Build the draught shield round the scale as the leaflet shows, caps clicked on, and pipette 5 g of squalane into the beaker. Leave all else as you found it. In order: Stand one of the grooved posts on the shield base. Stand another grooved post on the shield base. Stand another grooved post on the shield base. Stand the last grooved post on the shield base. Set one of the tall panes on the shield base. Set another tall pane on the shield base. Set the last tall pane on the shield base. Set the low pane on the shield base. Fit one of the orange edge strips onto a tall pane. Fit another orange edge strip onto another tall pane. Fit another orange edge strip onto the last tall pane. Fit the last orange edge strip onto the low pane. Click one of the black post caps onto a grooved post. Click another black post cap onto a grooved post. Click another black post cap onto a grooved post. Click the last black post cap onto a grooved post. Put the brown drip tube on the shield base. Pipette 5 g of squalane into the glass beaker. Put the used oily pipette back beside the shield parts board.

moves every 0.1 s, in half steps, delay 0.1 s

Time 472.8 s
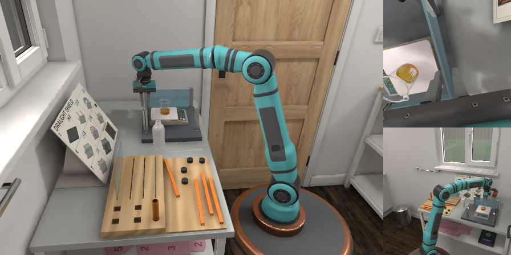C531 R443672589500600500400500491021

hold
hold
R502476500
R502454496
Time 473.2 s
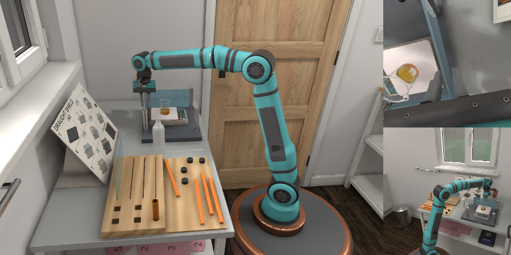C531 R443672589500600500400500491021

R500428480
R498418458
R493430423
R491454393
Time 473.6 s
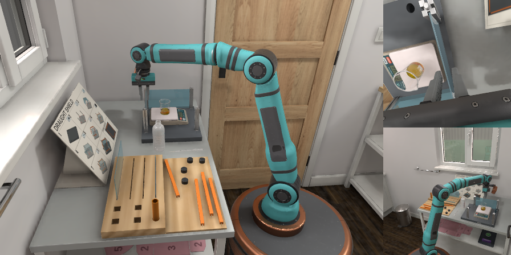C531 R443660584500600500400500491021

R489476375
R489488371
R489492373
R491496375
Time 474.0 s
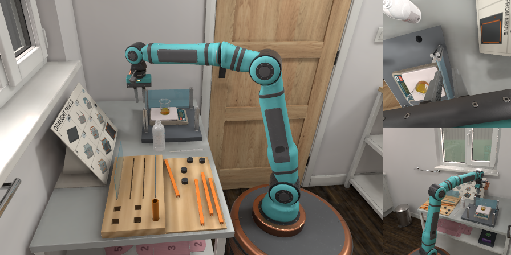C531 R441655562500600501400500491021

R490500385
R491504399
R494504413
R495504421
